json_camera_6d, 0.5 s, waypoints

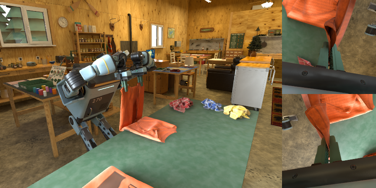R -104 -27 1112, 15 97 19, 79 0 -62, 5. L 0 -70 1243, 15 97 19, -78 0 62, 5. Base. Camera 1374, -2 -96 -29
{"right": {"position": [-0.104, -0.027, 1.112], "rotation": [0.599, -0.244, 0.763, 0.787, -0.001, -0.617], "gripper": 0.005}, "left": {"position": [0.000, -0.070, 1.243], "rotation": [-0.607, 0.238, -0.758, -0.781, -0.001, 0.625], "gripper": 0.005}, "base": [0.000, 0.000, 0.000]}

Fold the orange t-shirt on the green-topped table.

{"right": {"position": [-0.104, -0.028, 1.112], "rotation": [0.598, -0.244, 0.763, 0.787, 0.000, -0.617], "gripper": 0.000}, "left": {"position": [-0.001, -0.070, 1.243], "rotation": [-0.607, 0.238, -0.758, -0.781, -0.002, 0.625], "gripper": 0.000}, "base": [0.109, 0.001, 0.001]}
